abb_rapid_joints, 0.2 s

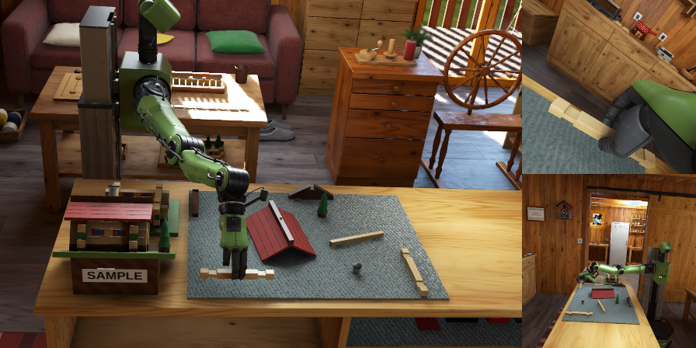R joints 70 70 25 -67 28, 321 -873 61, 1 -13 -99, 0 -99 13, 13, tips 15 33 124, 23 61 126, 6 61 125, -10 42 57. Torso joints 453. Base. Camera 193 -2123 1036, 11 87 -49, 99 -9 8
MoveAbsJ [70.0,70.4,25.0,-66.7,28.4], vmax, fine, tool0;
g_MoveTo 13.4;
Set_thumb [14.5,32.6,124.3];
Set_index [23.3,60.8,125.6];
Set_middle [6.4,61.2,124.8];
Set_ring [-10.0,41.9,56.6];
Set_torso [452.6];
Set_base [0.0,0.0,0.0];

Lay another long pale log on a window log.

MoveAbsJ [69.7,70.2,24.4,-66.1,28.7], vmax, fine, tool0;
g_MoveTo 0.0;
Set_thumb [15.8,46.0,120.4];
Set_index [22.3,54.1,123.6];
Set_middle [6.0,55.5,122.3];
Set_ring [-10.0,42.3,56.2];
Set_torso [477.5];
